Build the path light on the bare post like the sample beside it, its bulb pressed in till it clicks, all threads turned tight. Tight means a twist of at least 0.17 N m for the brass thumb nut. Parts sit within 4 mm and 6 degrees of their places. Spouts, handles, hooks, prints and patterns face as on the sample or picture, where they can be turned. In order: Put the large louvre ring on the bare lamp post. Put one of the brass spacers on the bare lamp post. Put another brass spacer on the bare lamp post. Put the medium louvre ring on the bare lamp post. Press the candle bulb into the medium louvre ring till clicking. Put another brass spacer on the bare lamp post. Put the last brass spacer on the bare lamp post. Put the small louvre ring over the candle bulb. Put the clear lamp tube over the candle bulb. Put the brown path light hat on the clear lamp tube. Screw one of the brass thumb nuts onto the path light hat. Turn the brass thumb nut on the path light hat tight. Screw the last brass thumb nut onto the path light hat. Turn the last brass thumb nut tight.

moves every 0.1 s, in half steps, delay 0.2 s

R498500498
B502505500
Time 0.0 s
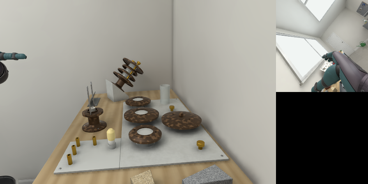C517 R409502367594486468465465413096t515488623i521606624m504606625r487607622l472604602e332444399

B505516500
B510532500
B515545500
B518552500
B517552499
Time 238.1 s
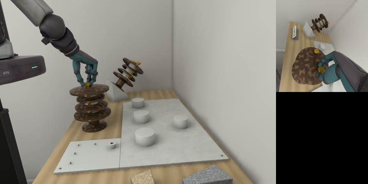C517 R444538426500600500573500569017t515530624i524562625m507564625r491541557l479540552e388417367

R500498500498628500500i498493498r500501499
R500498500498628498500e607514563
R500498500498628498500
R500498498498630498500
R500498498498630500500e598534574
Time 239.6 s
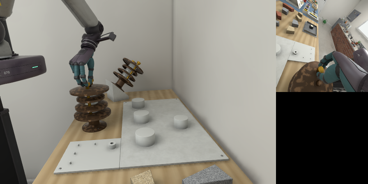C517 R444539426500600500446500416017t516530625i523562625m506563626r490542556l478542551e428432389

R496500498502624500500
R498500498502588500500
hold
hold
hold
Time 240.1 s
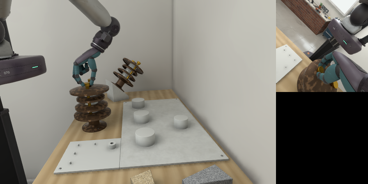C517 R444539426499600500401499485017t516530625i523562625m506563626r490542556l478542551e426434382

hold
R496498498500496500500t500509498i500496499m500496499
R496498498500488500500t500499500i500499500m500499500
R498498500500454500500t500498500i500502500m500502500
R498500500500418498500t500496500i500505500m500504500
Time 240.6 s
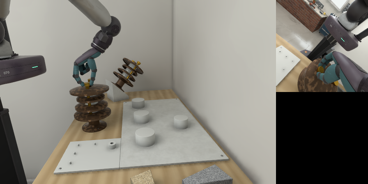C517 R444539426499600500401499485018t516529625i524562625m506563626r490542556l478542551e425434382

R498500500500388498500t500495500i500507500m500506500r500499502l500499501e518500538
R498498500500376500500t499496499i500505500r500497503l501497503
R498498500500372500500t499499499i500502500m500502499r500499506l500498505
R498498500498370500500r500499504
R498498500500370498500t500501500r500500503l500500502
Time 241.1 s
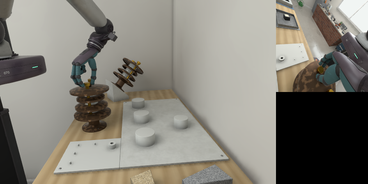C517 R444539426500600500439500421030t515524624i524569625m506569626r490540559l479539554e428433388

R498498500498370500500r500500502l501500502
R498498500500370500500r500500502e467468491
R496498498500370500500r500500502
R496498498500370500500r500500502l500500502
R496498498500372498500r500500502e432464451
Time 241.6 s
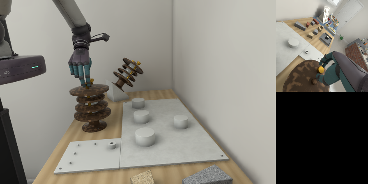C517 R444539426499600500531500405029t515525624i524569625m506569625r490540564l479539557e423426389

R496498500500370498500r500500502l500500502
R496498498500370498500
R496498498500370500500e393474421
R496498498500370500500
R496498498502370500500
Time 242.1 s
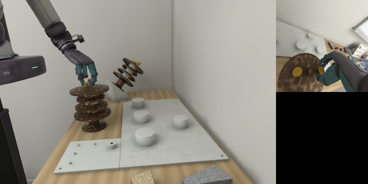C517 R444539426500600499596500472029t515525624i524569625m506569625r490540566l479539560e405419377

R498500496502370500500
R497500494502372500500
R499500494502370500500
R499498494502370500500
R501498494502370500500e533520490
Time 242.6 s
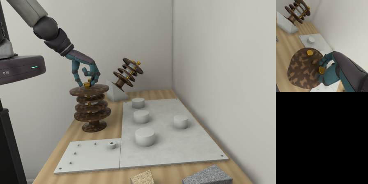C517 R443539427500600499578500563029t515525624i524569625m506569625r490540566l479539560e389417368

R501498494502372502500
R502498496500372502500
R500500498500372502500
R500500498500378500500
R502500498500414502500
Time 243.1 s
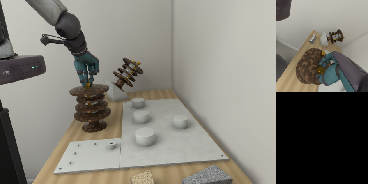C517 R443539426500600500492500600029t515525624i524569625m506569625r490540566l479539560e399422366

hold
hold
R498498500500498500500
hold
hold
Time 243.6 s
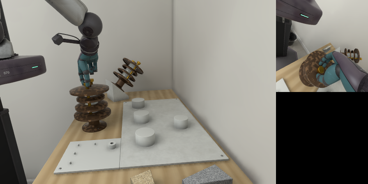C517 R444539426499600500455500589029t515525624i524569625m506569625r490540566l479539560e407427367

Rt500504500i500495500m501496500
hold
Rt500504500i500495500m500496500
Rt500504500i500495500m500495500
Rt500504500i500495500m499500500
Rt500502499i500498499m500499499
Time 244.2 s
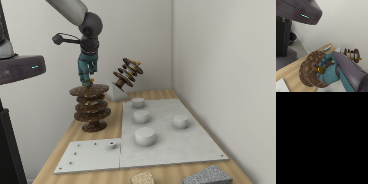C517 R444539426500600500455499589020t515529624i524563626m506565626r490540566l479539560e407427367

Rt500509497i499496498m500496498r500500498l500500498
Rt501512497i499495498m500494498r500500497l501500497
R498498500500508500500t501511497
R496498500500542500500i499494498r500500497l501501497
R496498500500584500500r500500497
R496498500500616498500l500500498
R498498500500628498500i499495499r500500497l500500498
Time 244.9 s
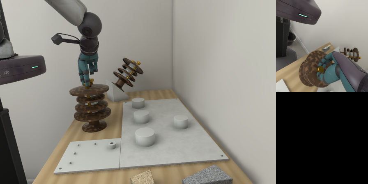C517 R444539426499600500466500594018t515530624i524562625m506564625r490540562l479540556e403425366

R498498500500630498500t501513497i499494499m500494498l500500498
R498498500500630500500t501511497i499495499m500495498r500501497l500501498
R500500500500630500500l500501498
R500500500500630500500t502513496i499494498m500494498e488494501
R500498500500630498500t503515496r499501499l500501499
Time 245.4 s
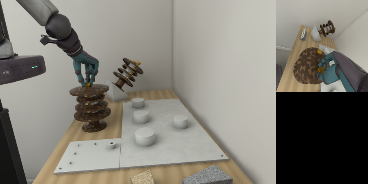C517 R444539426499600500557500582017t514530624i524562625m506564625r490541558l479540553e389417367

R500498498498630498500t503517495i498493498m500493498r499501499l500501499
R500498500498630498500m499493497e589512543
R500498500498630498500r500501499
R500500498498630498500t503516495i499492497
R500498498498630500500e611528581
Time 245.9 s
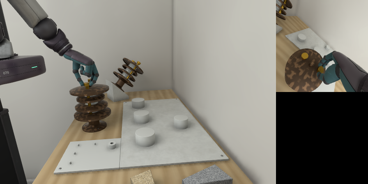C517 R444539427500600501600500500017t515530624i524562625m506564625r490542557l478542551e400419372

R500498498498630500500
R500498498498632500500
R500498498498632500500e574540552
R500498498498632500500
R500498498500630500500
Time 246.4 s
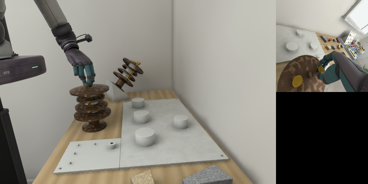C517 R444539426500600500556500417017t516530624i524561625m506563624r490542556l478542551e421425387

R498498496500630500500
R498498496500630500500
R498498496500630500500e518530482
R498498496502630500500
R498498496502630500500
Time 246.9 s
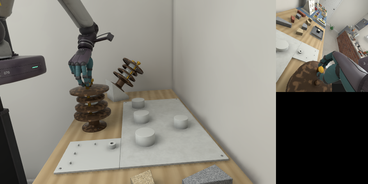C517 R444539426500600499464500407017t516530624i524562625m506563624r490542556l478542551e428432390

R498498496502630500500
R496500498502624500500
R498498498502588500500
R498498498502548500500
hold
